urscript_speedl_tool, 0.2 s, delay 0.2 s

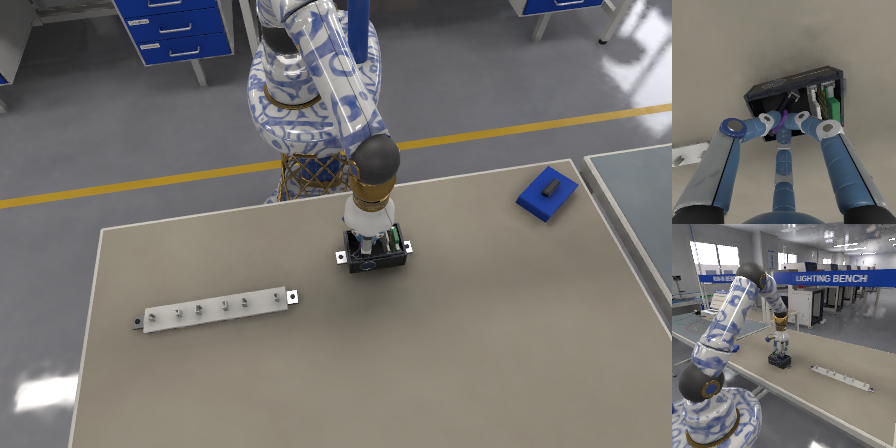R 34 734 404, -2 100 3, 81 3 -59, 1, tips 0 -12 147, 6 3 145, -6 3 146. Base. Camera 1663, -3 86 51, 100 4 0

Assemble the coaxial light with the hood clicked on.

speedl(in_tool([0.000, 0.000, 0.000, 0.00, 0.00, 0.00]), a=5)
rq_move(241)
set_thumb([0.000, -0.012, 0.000])
set_index([0.011, 0.008, -0.001])
set_middle([-0.010, 0.008, 0.000])
set_base([0.000, 0.000, 0.00])
